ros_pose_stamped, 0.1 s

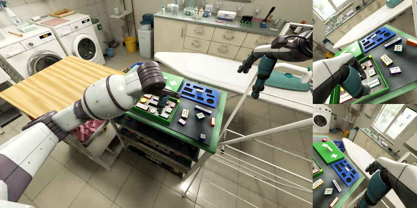R 606 -282 277, 0 0 -100, 100 0 0, 119, tips 21 -14 152, 30 130 154, 6 130 155. L 585 38 78, -16 6 -99, -96 24 17, 16, tips 22 -33 154, 23 -83 155, 8 -56 88. Camera 194 11 574, 64 9 -77, 14 -99 0
right_pose: {position: {x: 0.6059, y: -0.2822, z: 0.2767}, orientation: {x: 0.707, y: 0.707, z: 0.000, w: 0.000}}
right_gripper: {position: 0.1190}
right_thumb: {thumb_x: 0.0213, thumb_y: -0.0136, thumb_z: 0.1519}
right_index: {index_x: 0.0300, index_y: 0.1296, index_z: 0.1536}
right_middle: {middle_x: 0.0057, middle_y: 0.1302, middle_z: 0.1545}
left_pose: {position: {x: 0.5846, y: 0.0375, z: 0.0785}, orientation: {x: 0.613, y: -0.785, z: -0.072, w: 0.047}}
left_gripper: {position: 0.0158}
left_thumb: {thumb_x: 0.0220, thumb_y: -0.0333, thumb_z: 0.1536}
left_index: {index_x: 0.0232, index_y: -0.0825, index_z: 0.1551}
left_middle: {middle_x: 0.0084, middle_y: -0.0564, middle_z: 0.0877}

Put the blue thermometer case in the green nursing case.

left_pose: {position: {x: 0.5847, y: 0.0365, z: 0.0785}, orientation: {x: 0.614, y: -0.785, z: -0.072, w: 0.047}}
left_gripper: {position: 0.0166}
left_thumb: {thumb_x: 0.0218, thumb_y: -0.0329, thumb_z: 0.1536}
left_index: {index_x: 0.0222, index_y: -0.0835, index_z: 0.1551}
left_middle: {middle_x: 0.0083, middle_y: -0.0564, middle_z: 0.0897}
